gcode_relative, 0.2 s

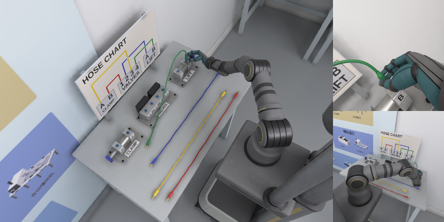R 614 -304 91, 80 58 -13, 58 -81 -4, 8, tips 13 27 104, 21 48 105, 5 48 105. Base. Camera 110 510 1152, 33 -38 -86, -82 -56 -7

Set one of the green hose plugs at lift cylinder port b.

G91 G1 X-0.3 Y-0.1 Z-2.0 A0.0 B0.0 C0.0 S0.0
